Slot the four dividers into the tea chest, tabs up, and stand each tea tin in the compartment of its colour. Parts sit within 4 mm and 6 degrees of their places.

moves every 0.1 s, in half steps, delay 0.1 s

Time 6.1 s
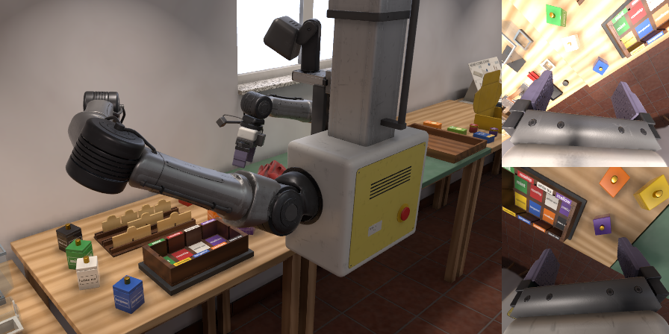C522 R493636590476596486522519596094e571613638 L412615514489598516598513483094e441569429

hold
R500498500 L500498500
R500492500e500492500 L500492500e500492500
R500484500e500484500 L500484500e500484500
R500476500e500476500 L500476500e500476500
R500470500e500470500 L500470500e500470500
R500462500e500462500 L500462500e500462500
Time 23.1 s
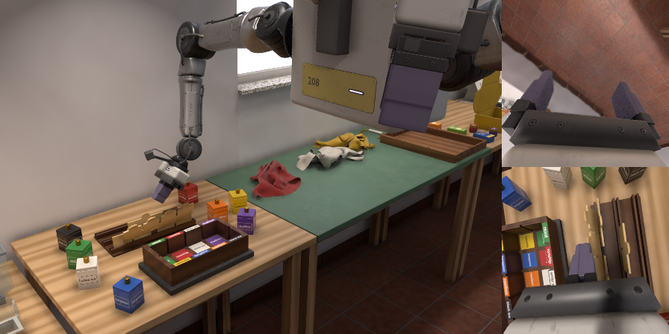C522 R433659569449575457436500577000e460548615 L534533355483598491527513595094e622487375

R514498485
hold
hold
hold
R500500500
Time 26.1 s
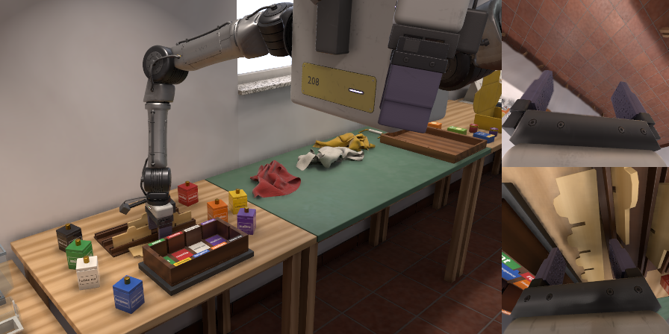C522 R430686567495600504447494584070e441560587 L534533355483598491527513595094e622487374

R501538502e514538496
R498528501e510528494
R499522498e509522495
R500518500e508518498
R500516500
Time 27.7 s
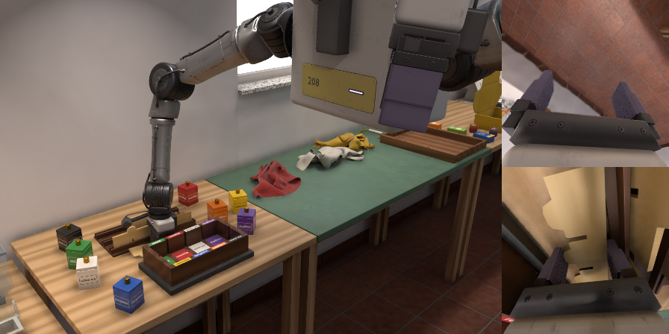C522 R431696567495600505447493584063e444572585 L534532355483598491527513595094e622487375

R498470501498500501490
R498452501
R498442501e508458546
R500440500e511458547
R500438500e510458541
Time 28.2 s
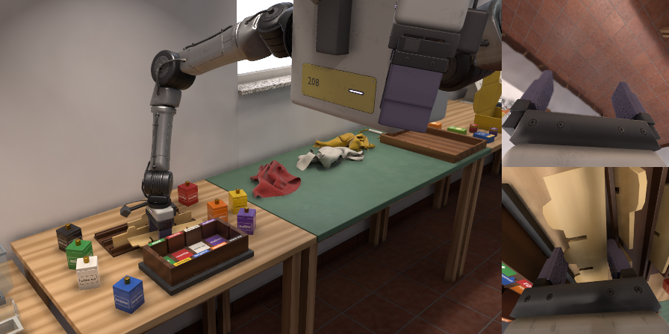C522 R430686567494600504447493584063e445565591 L534533355483598491527513595094e622487375

R499442498
R500450500
R501466502
hold
R499498498
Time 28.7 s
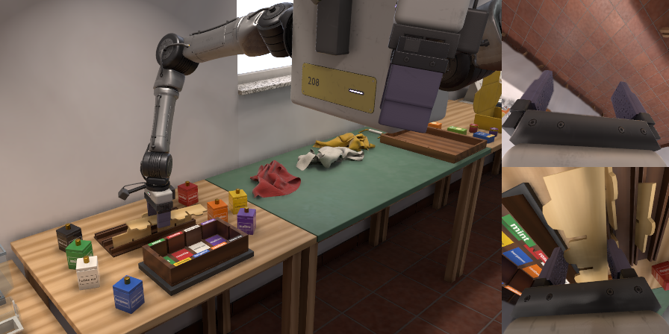C522 R430673567494600504447494584063e448555601 L534533355483598491527513595094e622487375

hold
R500500500
R508498493
R520498479501498497500
R535496461501496497500
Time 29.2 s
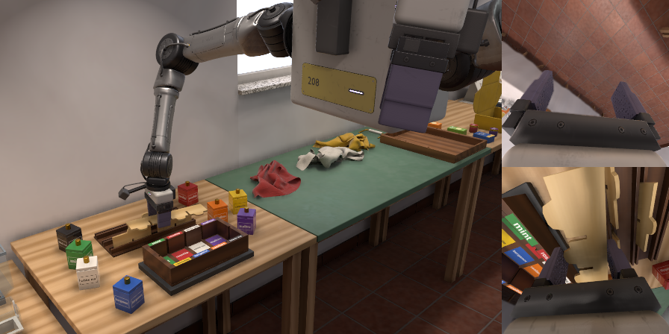C522 R432673565495600504446494584063e447555600 L534533355483598491527513595094e622487374

R546496448499494498500
R555496440499494498500
R556498437499494498500
R556500437499492498500
R556502437499492498500
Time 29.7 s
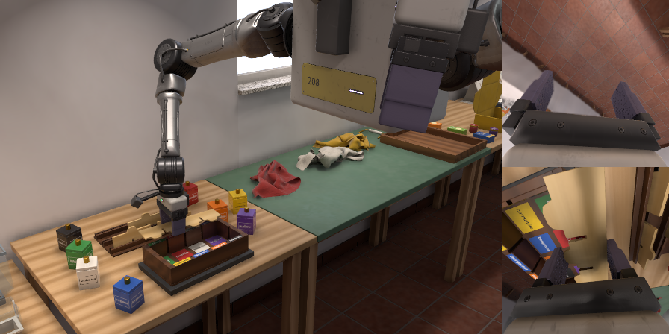C522 R446672550496600503441495581063e446560596 L534532355483598491527513595094e622487375

R556504437499492498500
R556506437498492497500
R556506437498494497500
R554508441501494497500
R549508448502494499500e492534454
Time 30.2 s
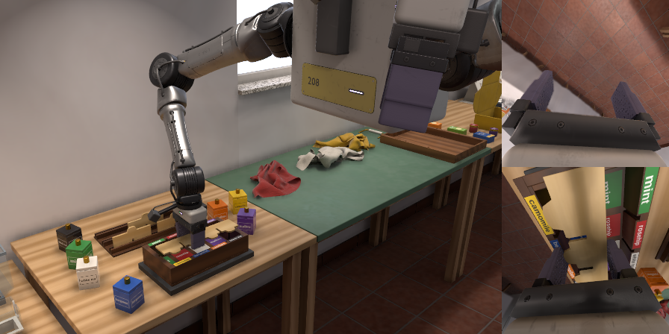C522 R461674533498600503436497577063e444569586 L534533355483598491527513595094e622487375

R537508460500496500500e492524463
R521504476
R510502489
hold
hold
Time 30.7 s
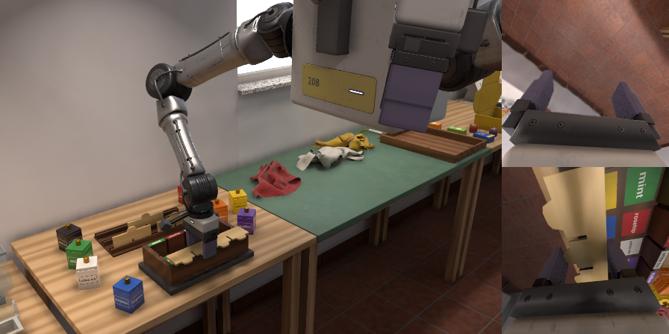C522 R466675527498600502435497576063e443573580 L534532355483598491527513595094e622487375

hold
R498506501500498500500
R498512501
R498514501
R500512500
hold
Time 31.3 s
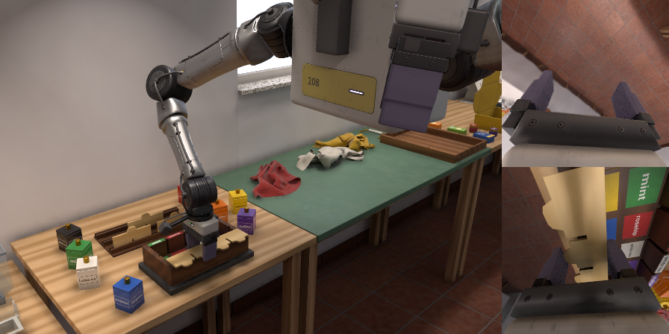C522 R466677527498600502434497575063e443574580 L534532355483598491527513595094e622487375

R501502502
hold
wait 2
R499500498500500500511
hold
hold
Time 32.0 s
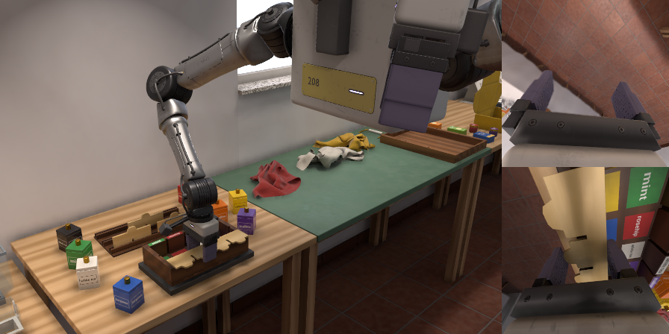C522 R466678527498600502434497575063e443574579 L534532355483598491527513595094e622487375

hold
hold
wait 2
Re514510515
Re527520531
Re533524536
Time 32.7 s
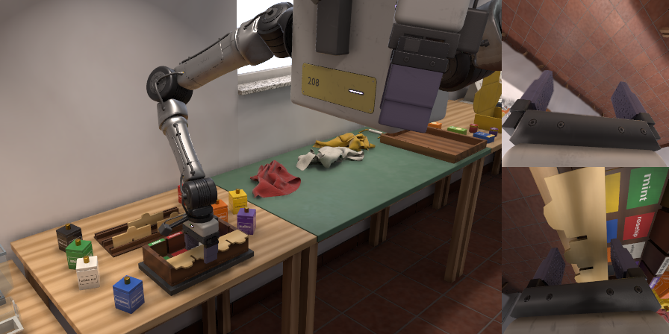C522 R466678527498600502434497575074e444575580 L534532355483598491527513595094e622487375

Re534524534
Re534524531
Re536524530
Re537524527
Re537524524
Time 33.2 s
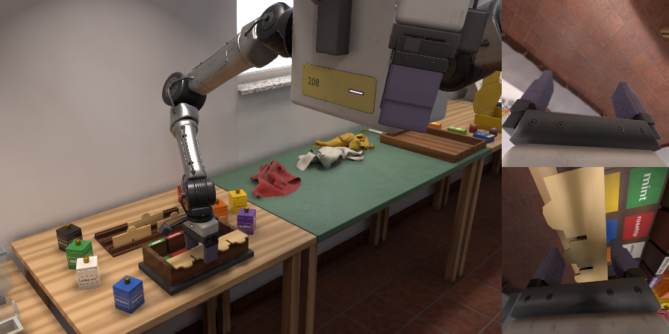C522 R466678527498600503434497575074e453581589 L534533355483598491527513595094e622487375

Re538524522
Re540526521
Re542526520
Re543528519
Re545528518
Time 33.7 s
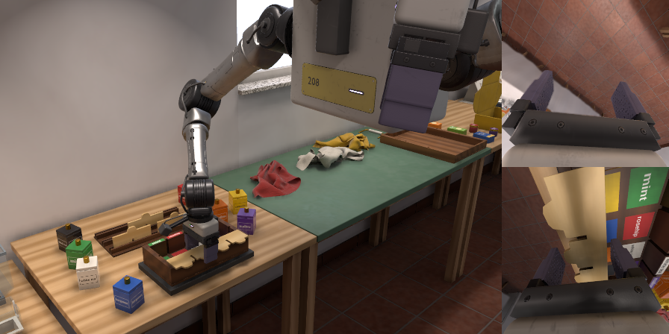C522 R466678527498600503434497575074e463588595 L534533355483598491527513595094e622487374

Re549528516
Re551528512
Re554530510
Re558532508
Re560534504
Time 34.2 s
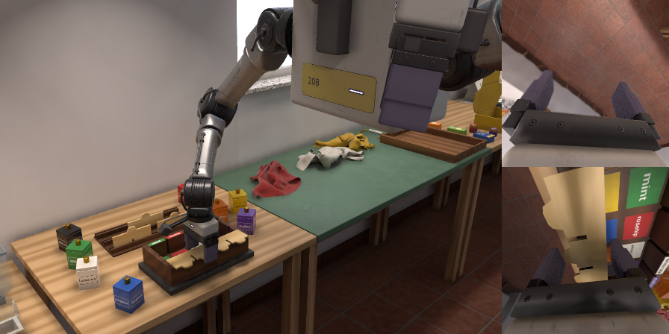C522 R466678527498600502434497575074e480597599 L534533355483598491527513595094e622487374

Re563534500
R500488500e543520503
R500472500501500502500e516502507
R497468499504496507500
R499478498507494517500
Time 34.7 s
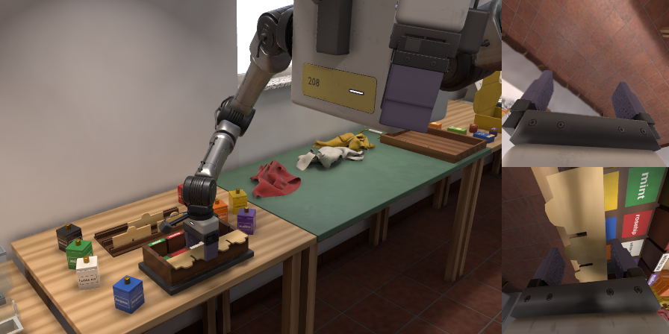C522 R466675527498600503434497575074e488601600 L535532355483598491527513595094e622487375

R506488494511490523500
R508494491514488529500
R507498489515486530500
R507500489515486533500
R507502489515486533500
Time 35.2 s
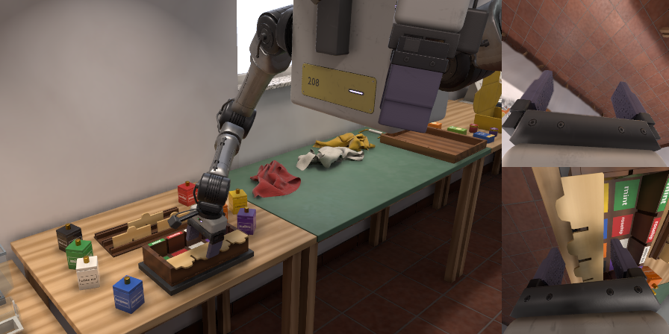C522 R467672526473595513430472566074e491605597 L534532355483598491527513595094e622487375

R507504489516484532500
R506502490515486530500
R506502490515486530500
R507502492516486532500e522520478
R507500489516486532500
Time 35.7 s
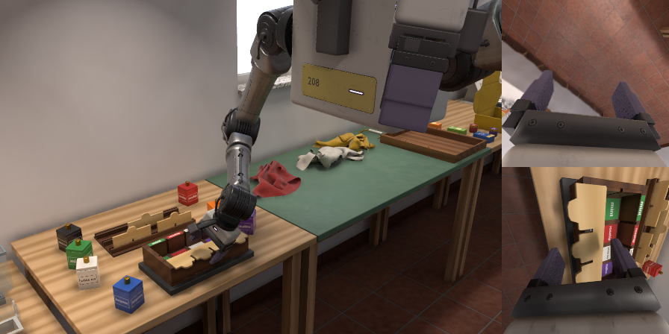C522 R469672523447583519434446552074e493609592 L534533355483598491527513595094e622487375

R510500489515486530500
R506500490514486531500
R506500490515486533500
R507500489516486532500
R509502488515486530500
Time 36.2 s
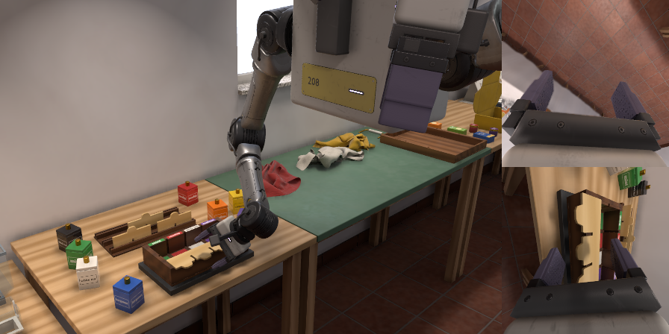C522 R470672520423560521449422535074e497614586 L534533355483598491527513595094e622487374

R507502489515486530500
R507504489515484530500
R508506491516486532500e516514477
R507510492514486531500e521514476
R505512493514486531500
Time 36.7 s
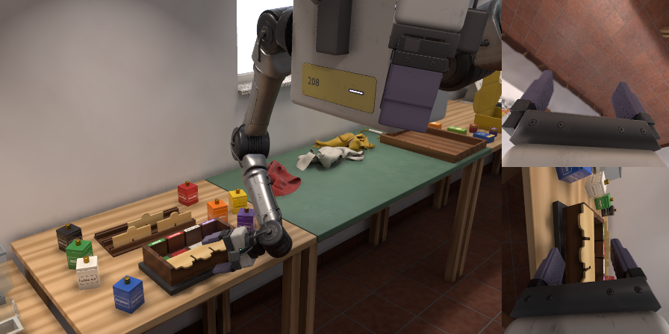C522 R473673517406529516473405515074e501618578 L534533355483598491527513595094e622487375

R501512495515486530500e514512476
R498512497514486529500e523512480
R500512500511490523500e524510486
R500510500507492517500e519506489
R500504500505496509500e510504494
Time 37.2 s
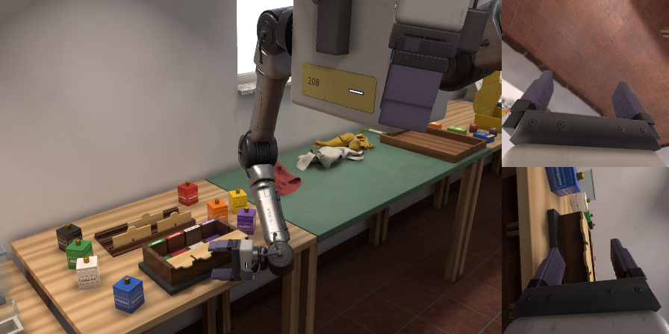C522 R473677516400503507497400502074e506621573 L534533355483598491527513595094e622487375

R500502500502498503500
hold
hold
R493500508500500500460
R486500515500500500460
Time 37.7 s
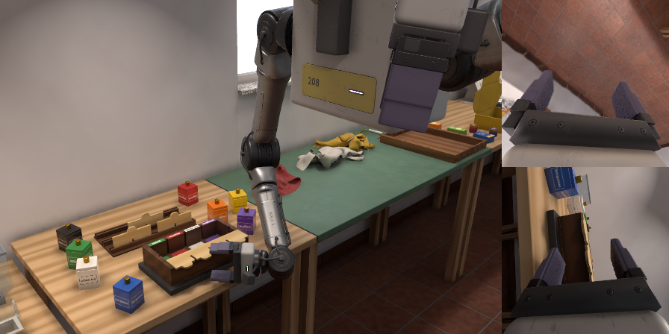C522 R473677516400500505500400500074e507621572 L534532355483598491527513595094e622487375

R482500520500500500460
R483500519500500500460
R485500518500500500463
R486500515
R492500509
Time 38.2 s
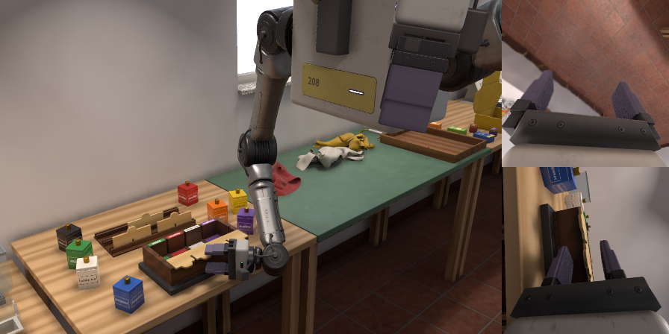C522 R469677521400500505500400500036e504619576 L534533355483598491527513595094e622487375

hold
hold
hold
hold
R500500500500502500478
hold
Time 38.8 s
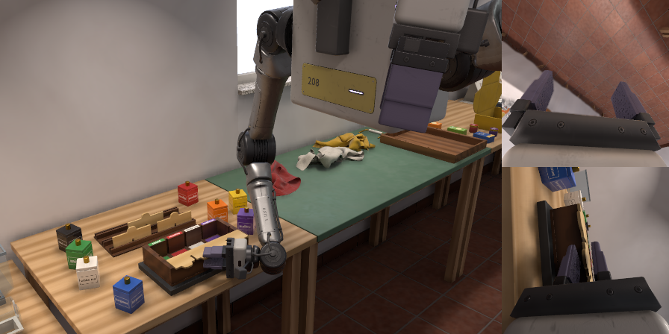C522 R468677522400500505500400500022e504619576 L534533355483598491527513595094e622487375

R500500500500500500500
hold
hold
hold
hold
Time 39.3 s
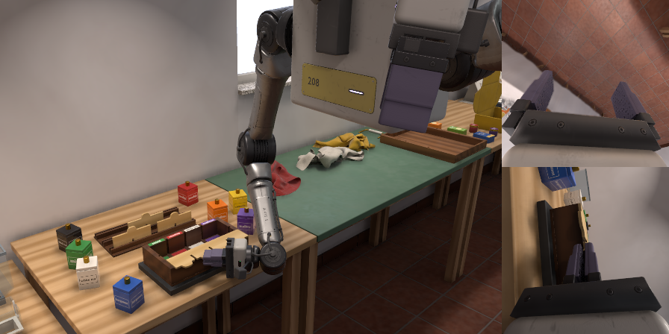C522 R468677522400500505500400500004e504619576 L534532355483598491527513595094e622487375

hold
R500488500
R498466501
R496454505495500496500
R492456507486500487500
R492468509477500481500
R489478513473500477500
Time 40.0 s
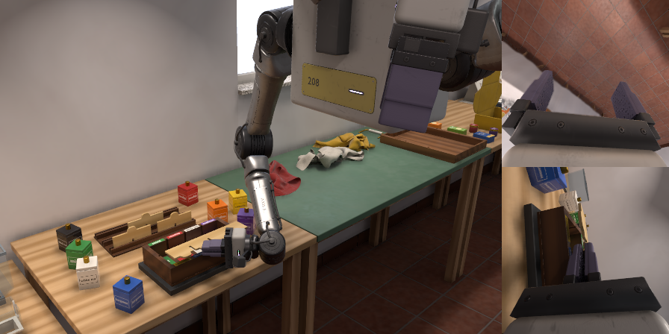C522 R467668523400507505493400507004e501615585 L534532355483598491527513595094e622487375

R487484514472500475500
R486488515472500475500
R486490515472500475500
R488492516472500475500
R488492516472500475500
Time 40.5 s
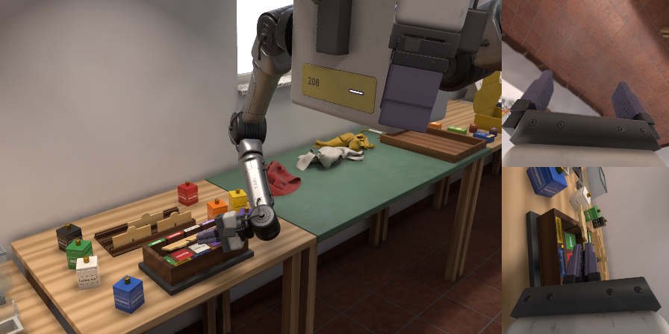C522 R464665527405531500471410533004e496607596 L534532355483598491527513595094e622487375

R487492514470500476500
R486492513470500476500
R487492514472500475500
R487492514471500473500
R487492514472500475500
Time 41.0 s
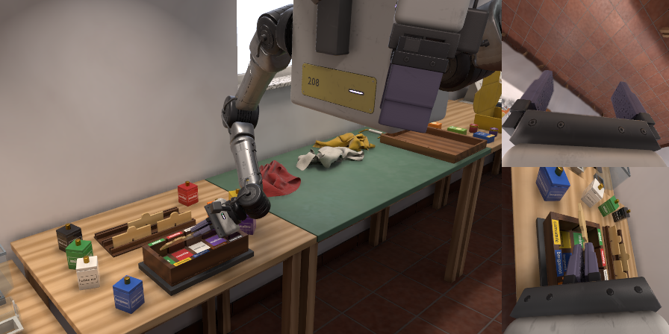C522 R461662531414551489452431555004e490596606 L534532355483598491527513595094e622487375

R489492513472500475500
R489490513472500475500
R489490513472500475500
R487490514472500475500
R487490514471498473500
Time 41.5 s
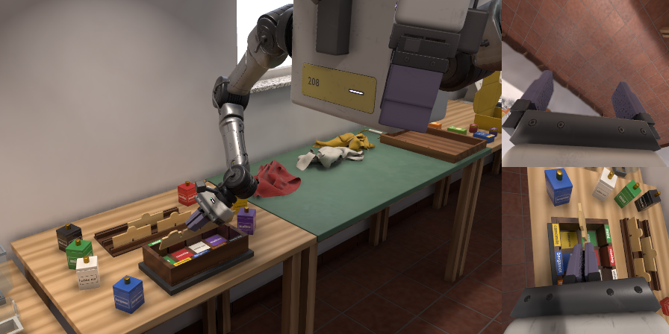C522 R457660534428564474440461570004e483583614 L534533355483598491527513595094e622487375

R487488514471498473500
R486490515472500475500
R486494515473500477500
R488506516478500483500
R491522512488500491500
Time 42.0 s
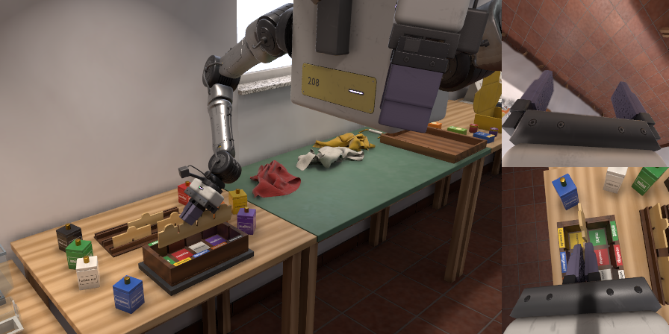C522 R454658537443570457434493575004e477572619 L534532355483598491527513595094e622487375

R496526505495500496500
R500514500
hold
R500500500
hold
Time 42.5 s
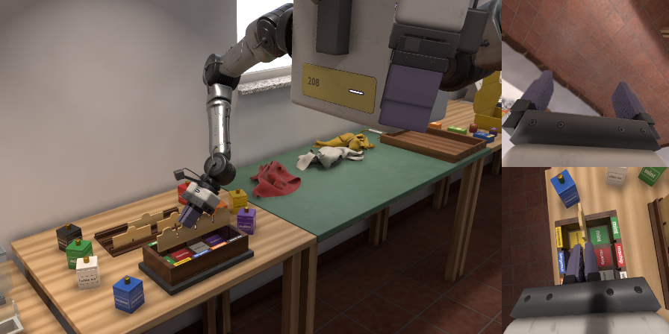C522 R453662539446570453434500575004e478572619 L534532355483598491527513595094e622487375

R500500500
hold
R500502500502500496500
R499506498506500494500
R499510498506500494500
R500514500
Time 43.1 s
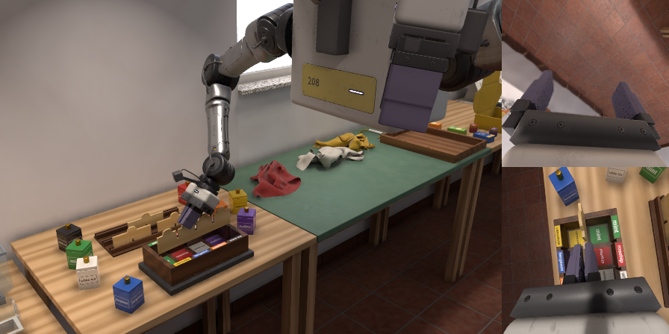C522 R453663539448573455434500575004e477572618 L534532355483598491527513595094e622487375

R500514500
R497510499
R497508499498500501500
R500506500496500505500
R503506501496500505500
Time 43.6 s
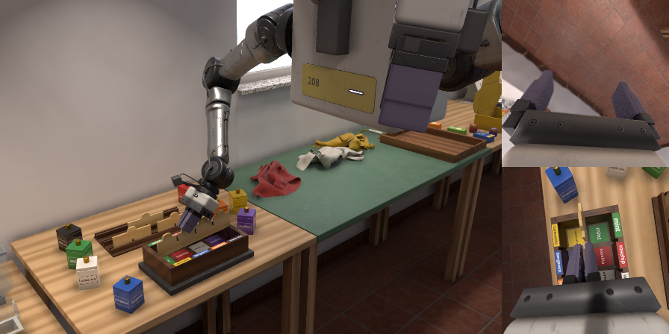C522 R453666539447572454434500575004e479575618 L534533355483598491527513595094e622487375

R501508502498500504500
R501512502
R501518502
R500524500
R500530500
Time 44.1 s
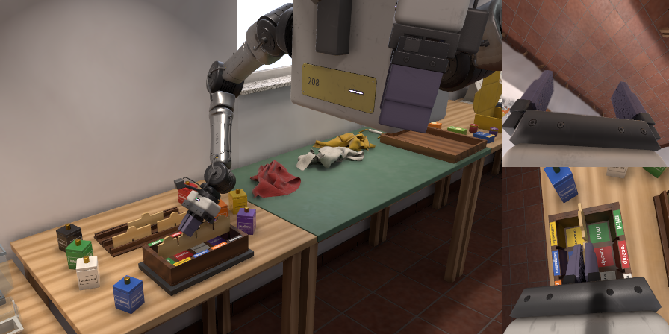C522 R453669539446570453434500575004e481577617 L534532355483598491527513595094e622487375

R500532500
R502528499
R500522500
R500516500
R500510500
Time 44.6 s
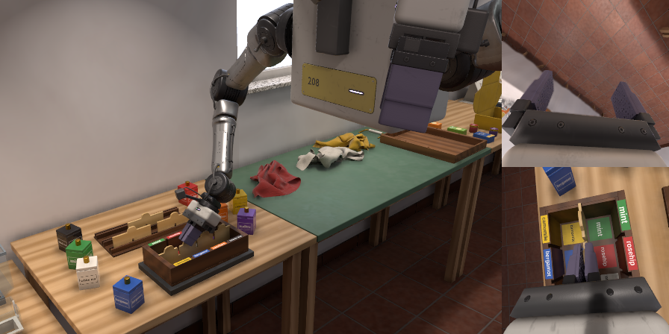C522 R453676539446570453434500575004e484583615 L534532355483598491527513595094e622487375

hold
hold
R500502500500500500511
hold
hold
hold
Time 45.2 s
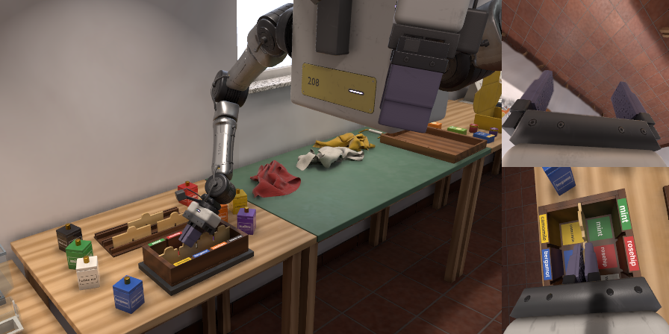C522 R453677539446570453434500575004e484584615 L534533355483598491527513595094e622487375

R500500500
hold
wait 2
R505478504500500500511
R509458511
R506454534
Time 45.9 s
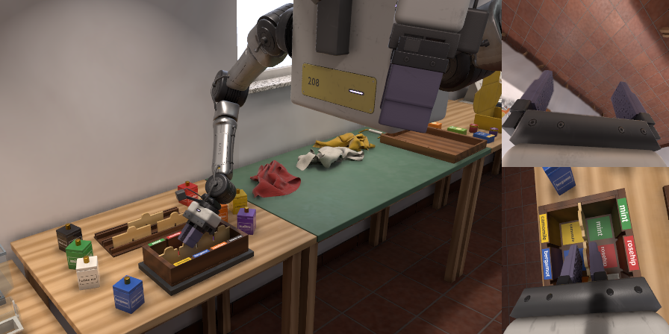C522 R454676539446570453434500575015e484583615 L534532355483598491527513595094e622487375

R499462554501502497500
R491482579502502496500
R480500597502502496500
R479508607504502495500e484446516
R478510610504502495500e483452510
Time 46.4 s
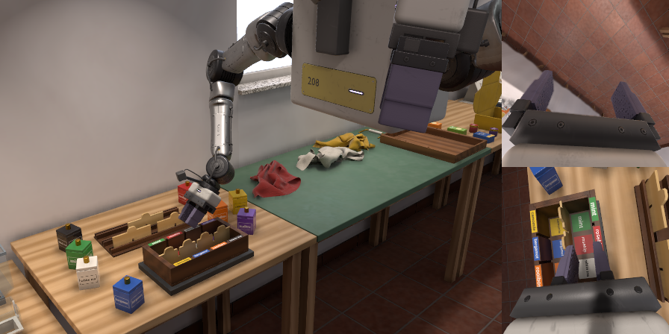C522 R452669559447572455435500576026e479565623 L534533355483598491527513595094e622487375

R477510611504502495500
R478510610504502495500
R479510607504502495500
R478508598
R484506576503502498500
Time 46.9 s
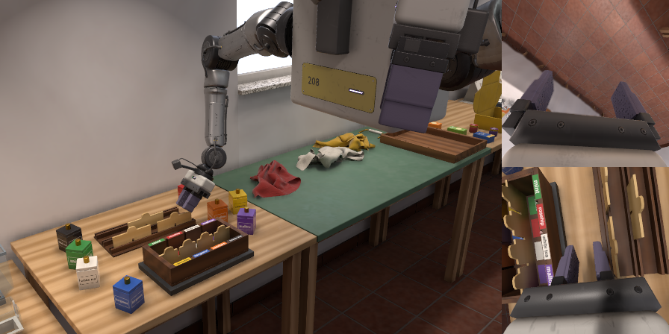C522 R446671588450576458436500577026e476556624 L534533355483598491527513595094e622487374

R491504552
R495504526
hold
R500500500
hold
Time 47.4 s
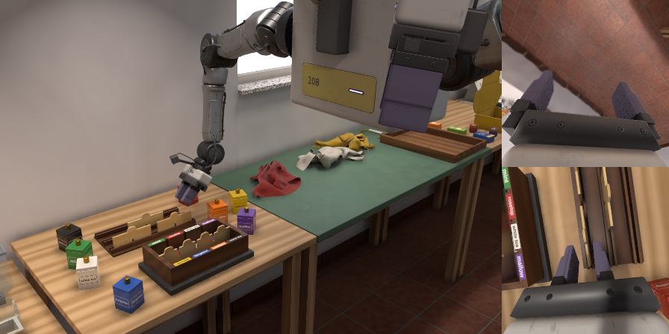C522 R444672597450577460437500577026e476556624 L534533355483598491527513595094e622487374

R499502498
R495514496
R493528492
R493538492499502498500
R493540492
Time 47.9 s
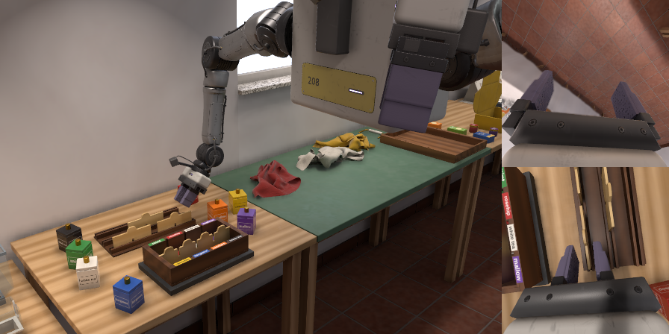C522 R443676596450577460437500578026e479561624 L534533355483598491527513595094e622487374

R493534495
R495528496
R499522498
R500520500
R500512500
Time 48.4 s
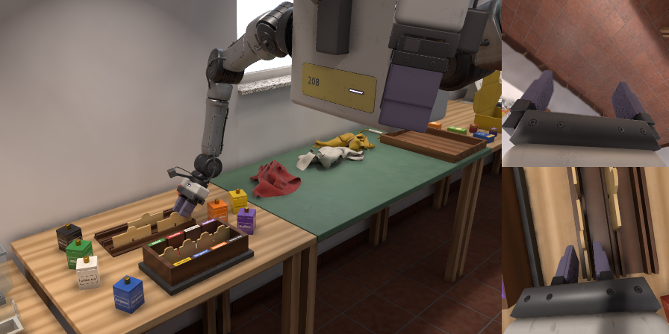C522 R442684595450577460437500578026e481569622 L534532355483598491527513595094e622487374

hold
hold
hold
R500500500500500500474
hold
hold
